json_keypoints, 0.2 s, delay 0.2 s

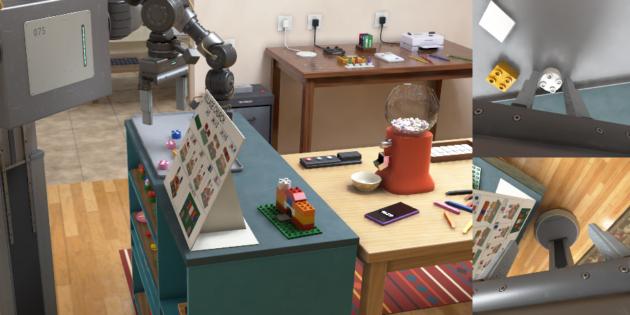R 456 -38 363, 0 0 -100, 0 -100 0, 110. L 169 649 27, 0 0 -100, -39 92 0, 38. Base. Camera 1295 -1184 803, -47 81 -36, 86 51 2
{"right": {"points": [455.8, -37.7, 482.6, 455.8, 27.3, 362.6, 455.8, -102.7, 362.6]}, "left": {"points": [168.8, 649.5, 146.5, 157.2, 675.8, 26.4, 180.1, 622.1, 26.6]}, "base": [0.0, 0.0, 0.000]}

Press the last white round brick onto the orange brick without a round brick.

{"right": {"points": [455.6, -37.9, 482.6, 455.7, 27.0, 362.6, 455.6, -103.0, 362.6]}, "left": {"points": [168.5, 649.2, 143.4, 164.5, 658.1, 23.4, 172.5, 639.3, 23.5]}}
